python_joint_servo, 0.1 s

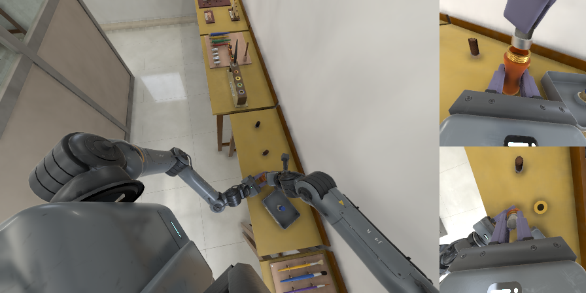R joints 81 23 -108 101 -51 -19 -73, 459 -5 132, 20 28 -94, 82 -58 0, 20. L joints 19 12 -94 71 68 -23 -144, 462 -6 38, 96 -16 -21, -16 -99 -1, 34. Torso joints 517. Base. Camera 195 44 824, 23 28 -93, 78 -63 0
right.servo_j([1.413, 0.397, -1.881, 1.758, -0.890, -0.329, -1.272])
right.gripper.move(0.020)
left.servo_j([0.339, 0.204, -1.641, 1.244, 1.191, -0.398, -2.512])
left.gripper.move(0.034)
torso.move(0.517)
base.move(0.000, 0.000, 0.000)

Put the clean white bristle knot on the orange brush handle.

right.servo_j([1.409, 0.396, -1.883, 1.755, -0.887, -0.331, -1.275])
right.gripper.move(0.017)
left.gripper.move(0.000)
